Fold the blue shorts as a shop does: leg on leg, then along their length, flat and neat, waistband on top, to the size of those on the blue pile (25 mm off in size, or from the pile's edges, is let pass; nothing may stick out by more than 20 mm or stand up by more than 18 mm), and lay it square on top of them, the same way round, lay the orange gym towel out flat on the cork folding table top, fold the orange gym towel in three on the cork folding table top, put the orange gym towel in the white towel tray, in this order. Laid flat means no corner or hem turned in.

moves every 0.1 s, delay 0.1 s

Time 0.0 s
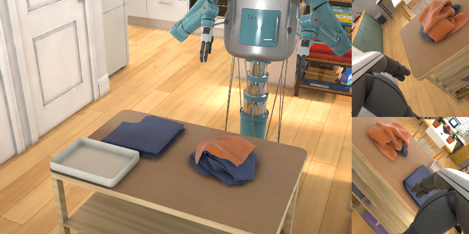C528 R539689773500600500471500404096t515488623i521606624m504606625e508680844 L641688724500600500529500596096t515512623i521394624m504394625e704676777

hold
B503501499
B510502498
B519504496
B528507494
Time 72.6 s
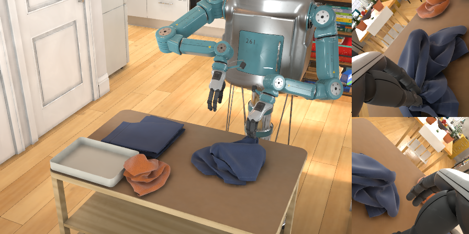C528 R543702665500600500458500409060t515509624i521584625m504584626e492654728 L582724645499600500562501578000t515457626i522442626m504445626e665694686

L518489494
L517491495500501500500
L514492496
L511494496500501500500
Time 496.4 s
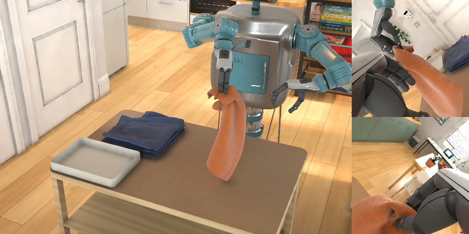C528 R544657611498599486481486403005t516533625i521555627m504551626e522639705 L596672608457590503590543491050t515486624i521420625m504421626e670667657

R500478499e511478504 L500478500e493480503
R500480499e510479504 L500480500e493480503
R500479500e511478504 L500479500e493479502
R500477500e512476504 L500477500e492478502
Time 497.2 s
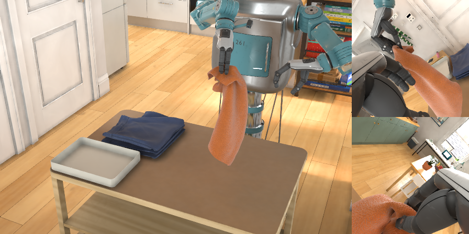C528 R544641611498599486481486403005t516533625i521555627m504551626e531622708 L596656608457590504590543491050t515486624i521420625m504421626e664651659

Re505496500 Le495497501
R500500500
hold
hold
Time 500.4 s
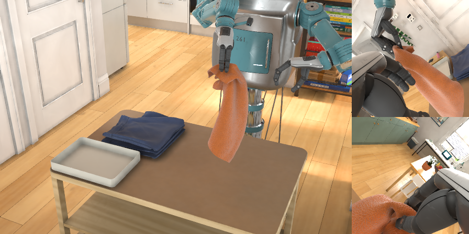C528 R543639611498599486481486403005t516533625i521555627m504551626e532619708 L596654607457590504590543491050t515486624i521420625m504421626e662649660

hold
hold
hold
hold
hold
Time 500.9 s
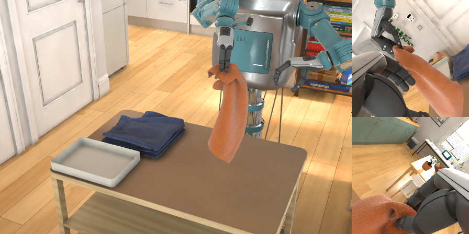C528 R543639611498599486481486403005t516533625i521555627m504551626e532619708 L596654607457590504590543491050t515486624i521420625m504421626e662649660

hold
hold
hold
hold
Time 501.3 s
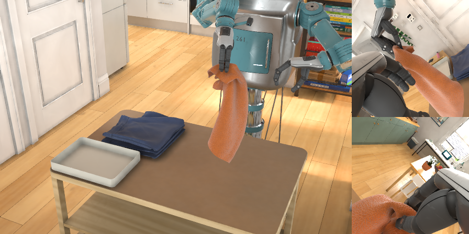C528 R543639611498599486481486403005t516533625i521555627m504551626e532619708 L596654607457590504590543491050t515486624i521420625m504421626e662649660

hold
hold
hold
hold
hold
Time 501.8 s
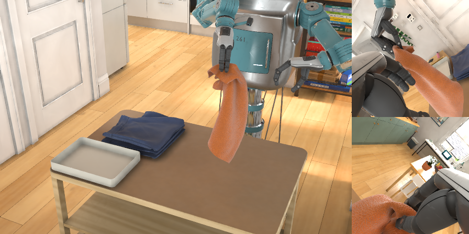C528 R543639611498599486481486403005t516533625i521555627m504551626e532619708 L596654607457590504590543491050t515486624i521420625m504421626e662649660

hold
hold
hold
B504501500
B515504500
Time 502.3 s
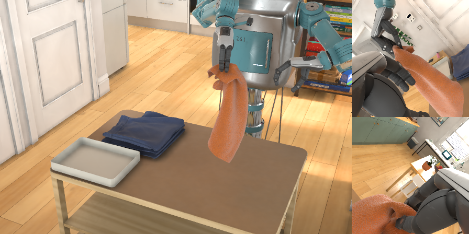C528 R543639611498599486481486403005t516533625i521555627m504551626e532619708 L596654607457590504590543491050t515486624i521420625m504421626e662649660

B529508500
R499503495501500500500 B538511501
B539512501
B530509500
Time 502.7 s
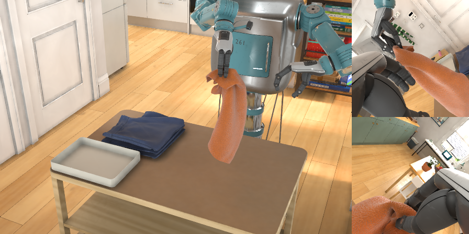C528 R541640594498599487481486403005t516533625i521555627m504551626e531619692 L594655591458590504590543491050t515486624i521420625m504421626e660649644

B514504500
hold
hold
hold
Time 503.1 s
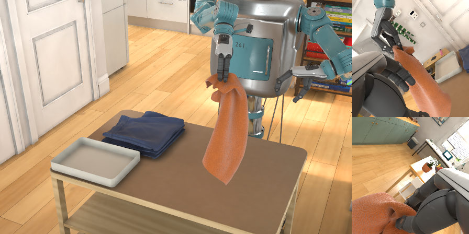C528 R541639591498599486482486403005t516533625i521555627m504551626e530619688 L593654588457590504590543491050t515486624i521420625m504421626e659649640

hold
hold
hold
hold
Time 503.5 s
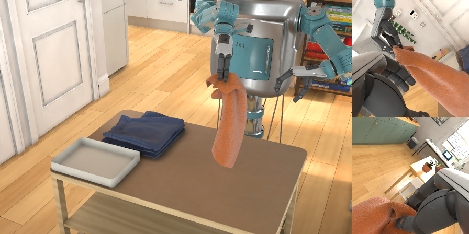C528 R541640591497599486482486403005t516533625i521555627m504552626e530619689 L593654588457590504590543491050t515486624i521420625m504421626e659649641

hold
hold
hold
hold
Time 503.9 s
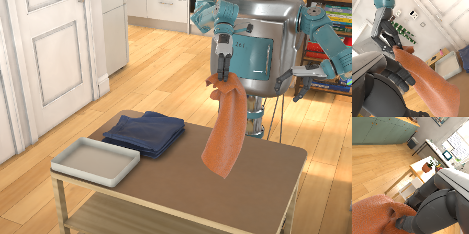C528 R541640591497599486482486403005t516533625i521555627m504551626e530619689 L593654588457590504590543491050t515486624i521420625m504421626e659649641

hold
hold
hold
hold
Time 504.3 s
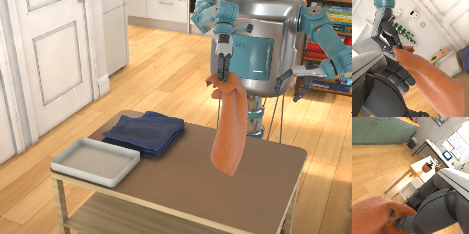C528 R541640591497599486482486403005t516533625i521555627m504552626e530619689 L593654588457590504590543491050t515486624i521420625m504421626e659649641

hold
hold
hold
hold
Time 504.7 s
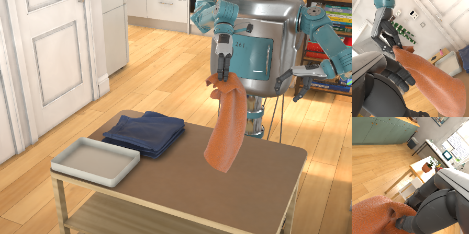C528 R541640591497599486482486403005t516533625i521555627m504551626e530619689 L593654588457590504590543491050t515486624i521420625m504421626e659649641

hold
hold
R499499502500498500500
R499499504500495500500
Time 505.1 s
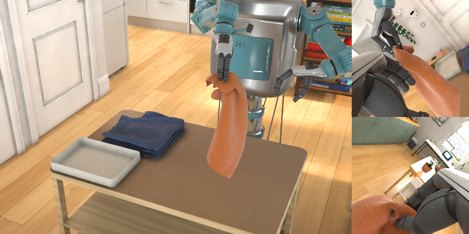C528 R541639592498599486483486403005t516533625i521555627m504551626e529619689 L593654588457590504590543491050t515486624i521420625m504421626e659649641

R498500507500492500500e479508502
R497499509499490500500e473509503
R496500512499488499500e469508504
R496499514500486499500e470507507
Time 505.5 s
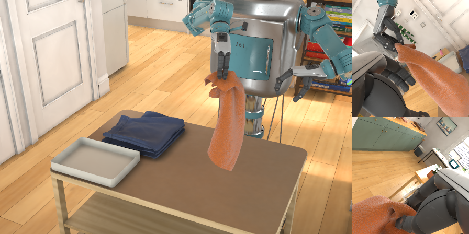C528 R540639594499599485494485401005t516533625i521555627m504551626e522622689 L593654588457590504590543491050t515486624i521420625m504421626e659649641

R496498515500484500500e473505507
R497499514500484500500e477506508
R497499514500484499500
R497499514500484499500
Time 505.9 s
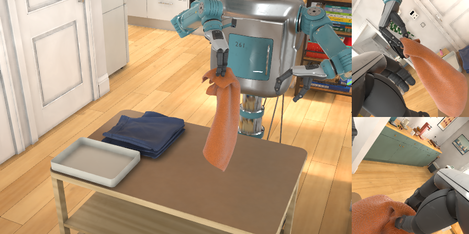C528 R538639601503599485519485403005t517533626i521555627m504551626e509626693 L593654588457590504590543491050t515486624i521420625m504421626e659649641

R497499515499484499500
R497499515499484500500
R497499514500484500500
R497499514500484499500
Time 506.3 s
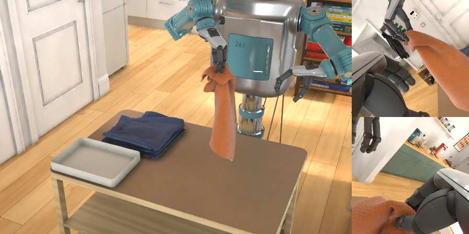C528 R537638607506599484538483409005t518533626i521555627m504550625e504629695 L593654588457590504590543491050t515486624i521420625m504421626e659649641

R497499514500484499500
R498499515500484500500
R498499515500485500500
R498499515500485499500
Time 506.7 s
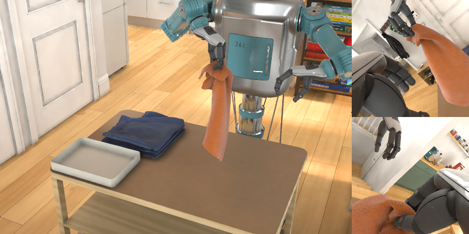C528 R537638613510598486558483421005t519533626i521555627m504550625e500631697 L593654588457590504590543491050t515486624i521420625m504421626e659649641

R498499515500484498500
R498500514500484498500
R498500514500484498500
R498499515500485498500
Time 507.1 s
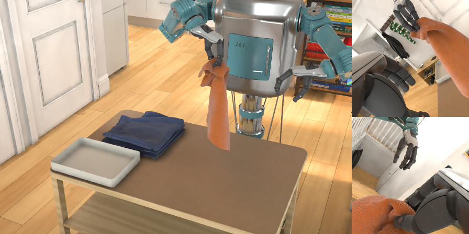C528 R536638620516598489576480438004t520533626i520555627m504549625e498632698 L593654588457590504590543491050t515486624i521420625m504421626e659649641

R498499515500485497500
R499500515500484497500
R499500515500484498500
R499499514500484498500
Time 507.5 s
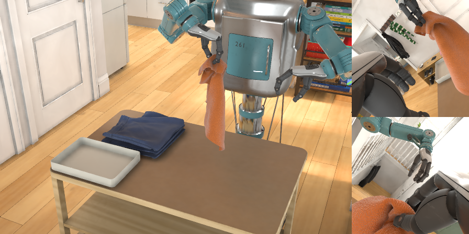C528 R535638627522597492587477457004t520533625i520555627m504549625e498633698 L593654588457590504590543491050t515486624i521420625m504421626e659649641

R499499514500484498500
R499499515500485498500e498494501
R499499515500485498500e497492502
R499500515500484498500e498490501
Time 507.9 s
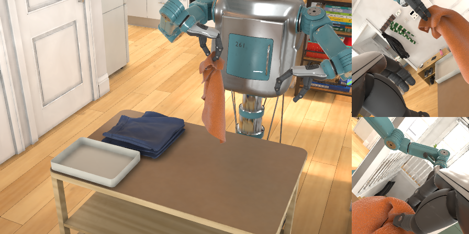C528 R535637632526597496593474475004t521533625i520555627m504549625e498631698 L593654588457590504590543491050t515486624i521420625m504421626e659649641

R500500515500484498500e500491500
R500500515500484498500e500492501
R500499515499484498500e501493500
R500499515500485498500e502493499
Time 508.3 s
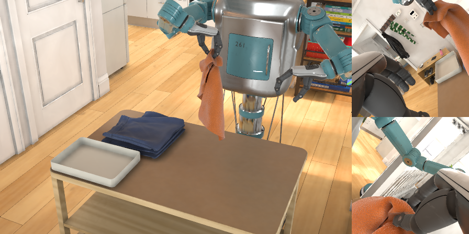C528 R535637640529596502596471500003t522534625i520555627m504548624e497627698 L593654588457590504590543491050t515486624i521420625m504421626e659649641

R500499515500485498500e502493499
R500500515500484498500e503493499
R500500515500484498500e503492499
R501499515500485498500e503494499
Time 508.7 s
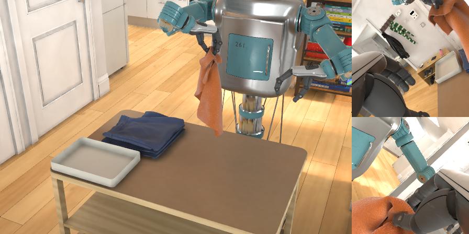C528 R535637646531595509592468522003t522534625i520555627m504548624e498624698 L593654588457590504590543491050t515486624i521420625m504421626e659649641

R501499513500486498500e504495500
R501501511500488498500e502495500
R501500508500492499500e500496500
R500499506500494499500e500496501
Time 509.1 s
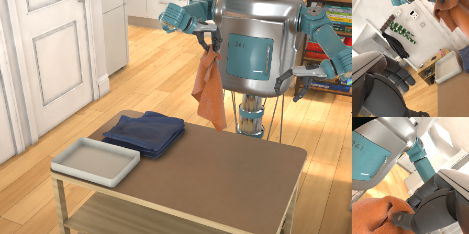C528 R536637651531594513587466536003t523534625i520555627m504548624e499623698 L593654588457590504590543491050t515486624i521420625m504421626e659649641

Re501496499
R500500501
hold
hold
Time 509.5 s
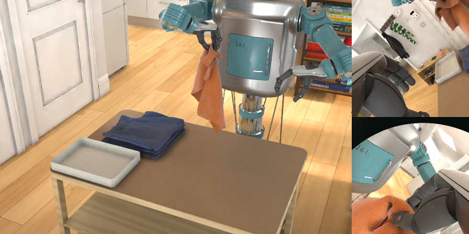C528 R536637652531594514585465539003t523534625i520555627m504548624e499622698 L593654588457590504590543491050t515486624i521420625m504421626e659649641

hold
hold
hold
hold
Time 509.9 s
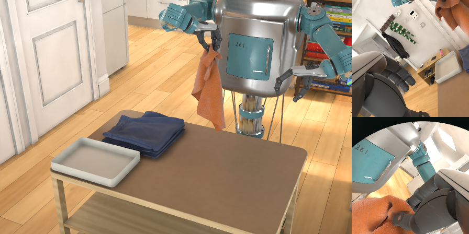C528 R536637652531594514585465539003t523534625i520555627m504548624e498622698 L593654588457590504590543491050t515486624i521420625m504421626e659649641

hold
hold
hold
hold
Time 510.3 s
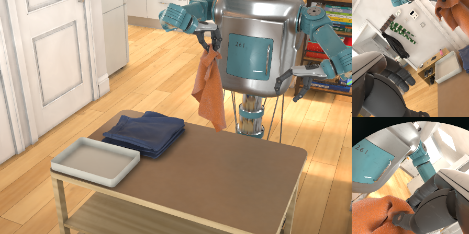C528 R536637652531594514585465539003t523534625i520555627m504548624e498622698 L593654588457590504590543491050t515486624i521420625m504421626e659649641

hold
hold
hold
hold
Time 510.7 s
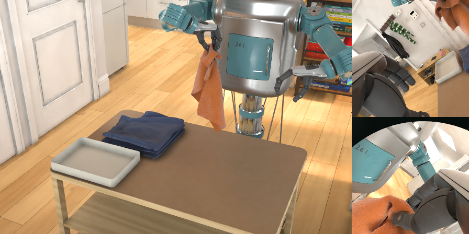C528 R536637652531594514585465539003t523534625i520555627m504548624e498622698 L593654588457590504590543491050t515486624i521420625m504421626e659649641

hold
hold
hold
hold
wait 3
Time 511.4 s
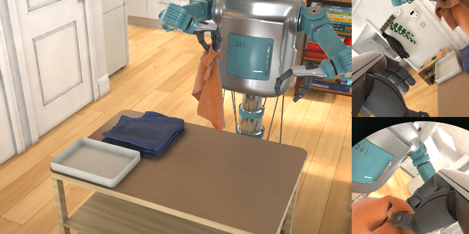C528 R536637652531594514585465539003t523534625i520555627m504548624e498622698 L593654588457590504590543491050t515486624i521420625m504421626e659649641

hold
hold
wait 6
L499500502502500500500t500497500i500502500m500503500
L497500504505501500500t500491500i500508500m500509500
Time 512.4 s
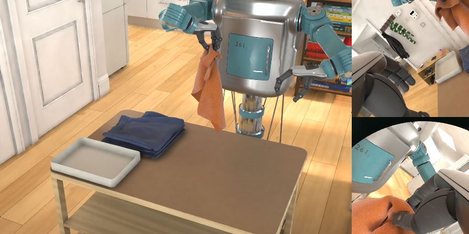C528 R536637652531594514585465539003t523534625i520555627m504548624e498622698 L593654588457590504590543491050t515486624i521420625m504421626e659649641

L495500507508501500500t500488500i500512500m500511500
L494500509510501500500t500496499i500502500m500501499
L492501512513501500500t501491498i500505499m500503498
L489501513516502501500t500498500i500503500m500503500
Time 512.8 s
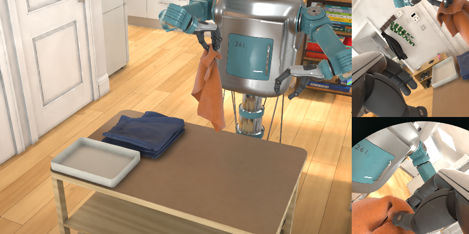C528 R536637652531594514585465539003t523534625i520555627m504548624e498622698 L591654592458589516590543495033t515476624i521428625m504429625e657649640

L487502514517502501500t500498500i500503500m500502500
L486502515516502500500t500493499i500506499m500504500
L486503515516501500500t500501500i500499500m501500500
L485503514517501501500t500495499i500503499m500502499
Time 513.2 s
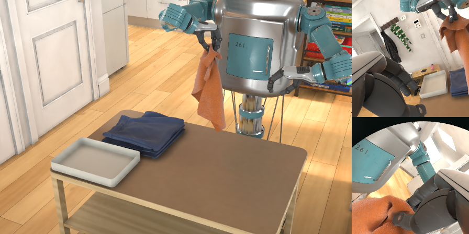C528 R536637652531594514585465539003t523534625i520555627m504548624e498622698 L586654599458583538590544504022t515470623i521434624m504433625e652651640

L484504514517502501500t500504501i500498501m500499500
L483504514516502500500t500498500i500501500m500501500
L483504514516502500500t501493498i500505499m500503499
L482504515517502501500t500502501i500500501m500500501
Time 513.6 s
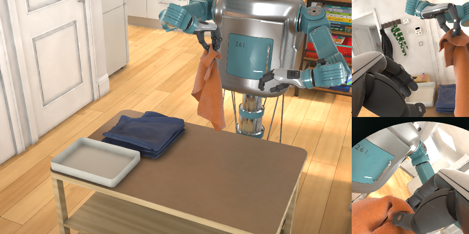C528 R536637652531594514585465539003t523534625i520555627m504548624e498622698 L580655605458572555590543511023t515471624i521433625m504433625e648653641

L481504514517502501500i500498501
L480504514516501500500m500498501
L480505514516501500500
L480505514516502501500
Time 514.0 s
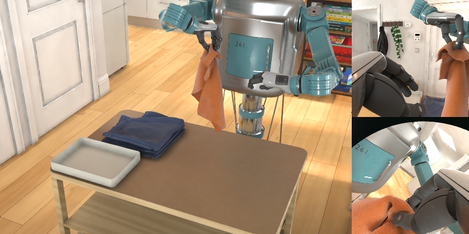C528 R536637652531594514585465539003t523534625i520555627m504548624e498622698 L572657612460556572590540519024t515472624i521433625m504433625e642656642

L478505514516502501500t500501500
L477506514517502500500
L476507514517501500500
L474506515516501500500
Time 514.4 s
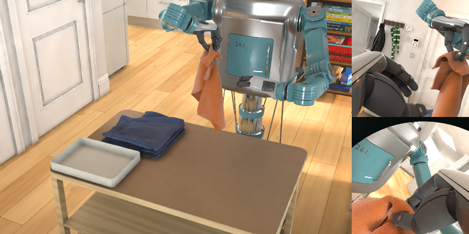C528 R536637652531594514585465539003t523534625i520555627m504548624e498622698 L561658619462534586590534527026t515473625i521433625m504433625e634661645

L473507515516502501500
L472508515516502501500
L471508515516501500500
L471508515516501500500
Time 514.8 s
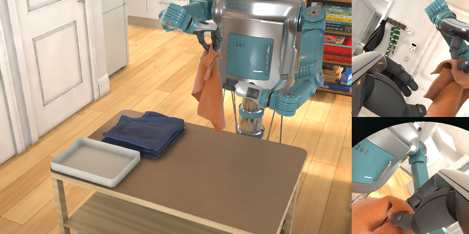C528 R536637652531594515585465539003t523534625i520555627m504548624e498622698 L550660626464512593591527531026t515474625i521433625m504433625e625665649

L474507513514501500500
L477506511512501500500
L482505508509501500500
L488504506506500500500
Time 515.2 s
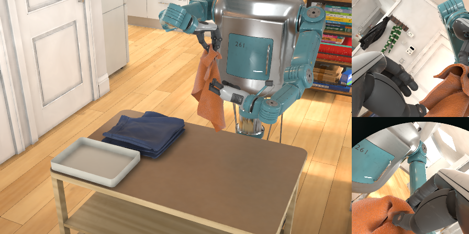C528 R536637652531594514585465539003t523534625i520555627m504548624e498622698 L540662631466495594591521534026t515474625i521433625m504433625e618666652

L494501503503500500500
hold
L500500500
hold
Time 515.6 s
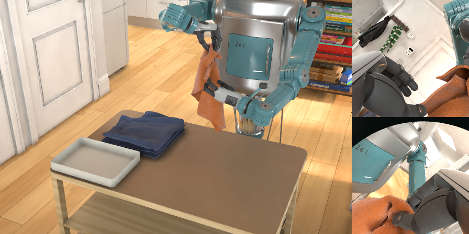C528 R536637652531594514585465539003t523534625i520555627m504548624e498622698 L537663632466490594592519535026t515474625i521433625m504433625e615666653

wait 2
L499500501
L498500503
L497500505
L496500506e504505502
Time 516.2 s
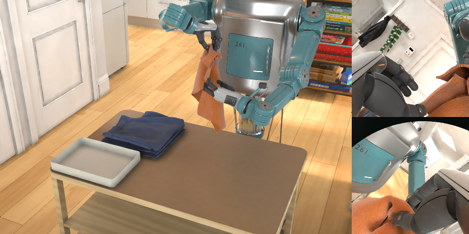C528 R536637652531594514585465539003t523534625i520555627m504548624e498622698 L536663634466490594592519535026t515474625i521433625m504433625e616667654

L495500508
L494499510
L494499511
L494499512
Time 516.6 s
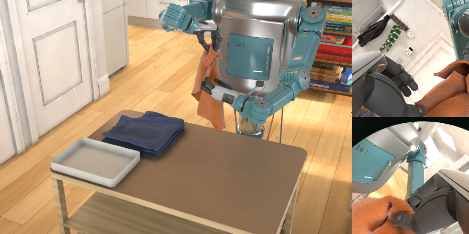C528 R536637652531594515585465539003t523534625i520555627m504548624e498622698 L534663637466490594592519535026t515474625i521433625m504433625e617669655

L495499512
L495499512
L496499510
L497499508
